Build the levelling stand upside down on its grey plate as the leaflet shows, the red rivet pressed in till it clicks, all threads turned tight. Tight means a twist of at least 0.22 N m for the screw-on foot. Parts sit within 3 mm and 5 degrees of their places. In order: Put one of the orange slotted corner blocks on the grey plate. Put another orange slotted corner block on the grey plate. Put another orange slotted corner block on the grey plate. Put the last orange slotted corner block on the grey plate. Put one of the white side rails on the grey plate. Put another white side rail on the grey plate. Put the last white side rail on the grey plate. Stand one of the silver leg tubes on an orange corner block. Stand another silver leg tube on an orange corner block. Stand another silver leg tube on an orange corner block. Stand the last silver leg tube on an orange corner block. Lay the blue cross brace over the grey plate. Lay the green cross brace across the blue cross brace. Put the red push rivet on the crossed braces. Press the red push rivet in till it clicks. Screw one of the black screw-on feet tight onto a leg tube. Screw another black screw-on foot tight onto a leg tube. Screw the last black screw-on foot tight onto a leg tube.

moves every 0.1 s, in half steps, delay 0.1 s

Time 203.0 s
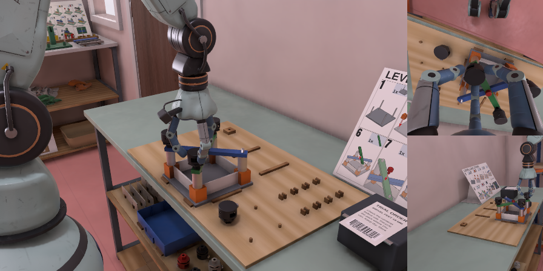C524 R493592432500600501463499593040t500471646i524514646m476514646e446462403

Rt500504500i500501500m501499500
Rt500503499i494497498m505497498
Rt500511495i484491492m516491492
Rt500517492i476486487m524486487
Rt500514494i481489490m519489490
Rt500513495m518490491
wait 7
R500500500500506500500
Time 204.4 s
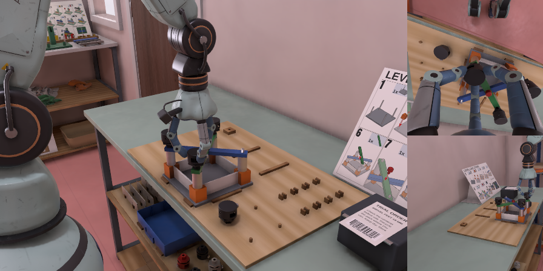C524 R493592432500600501463499593034t500474646i522512646m479512646e446462403

R500500500500514500500
R500500500500536500500
R500500500500558500500t500515494i478489489m520488490
R500500500500584500500t500517493i474489487m521486488
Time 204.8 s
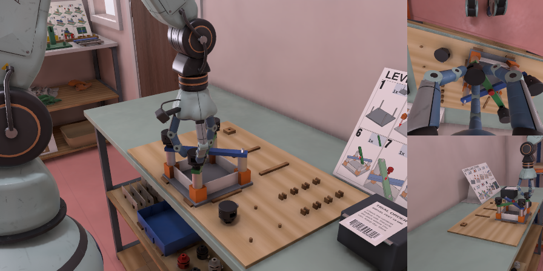C524 R493592432500600501476499597034t500474646i523511646m480513646e446462403

R498500499500604500500t500519491i471488484m522484486
R497498500500612500500i470489484m521483486
R497498500499614502500i470490484m519482487
R497498500500616500500i469492484m518480487
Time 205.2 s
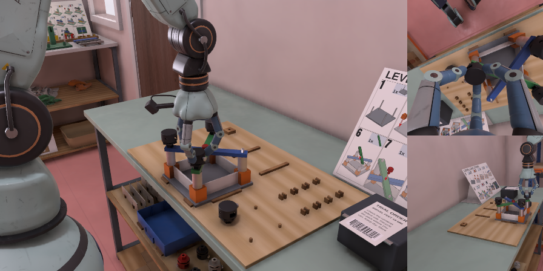C524 R493592431500600500556500583033t500475645i524506646m484517645e446463403

R500498500500612500500i469498486m515474487
R503498500500604500500i469504487m513469486
R503496497500588500500i470508488m511465486
R503496497501570498500t501518492i470509488m510463485
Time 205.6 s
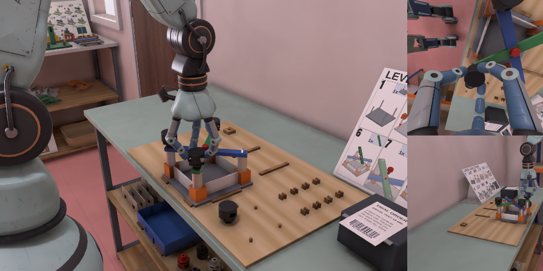C524 R493592432500600500598500520032t500476645i522500644m488522644e446463403

R503498497501558498500t501518492i469511488m509462485
R501496496502534501500t501519492i469512488
hold
R500498497500506500500
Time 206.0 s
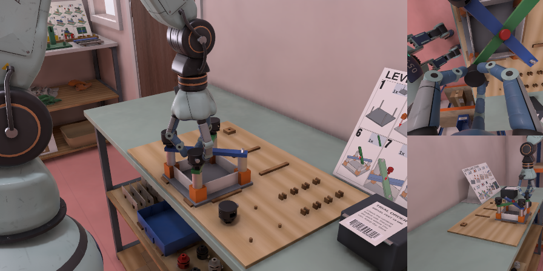C524 R493592432500600500599500488032t500476645i522500644m488523644e446463403

hold
Rt501518492
Rt501518492i468512487
Rt501518492
Rt501518492i468511487
Rt501518492
R501496496t501510496i481506494m510479492
Rt500501500i498501500m501498500
Rt500498500i502501500m498501500
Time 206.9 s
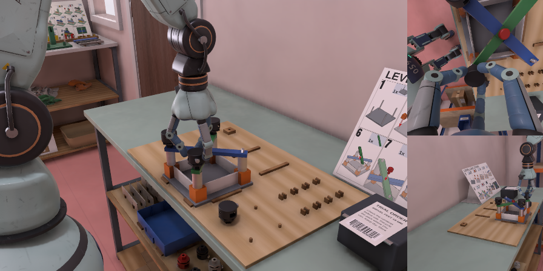C524 R493592432500600500599500487033t500476645i522500644m488523644e446463403

Rt500496500i503503500m496501500
R501490498t500491500i509509500m488503500
R501480498500498500500t500486500i512512500m481500501
R506470492500490500500t500491501i508517501m485498502
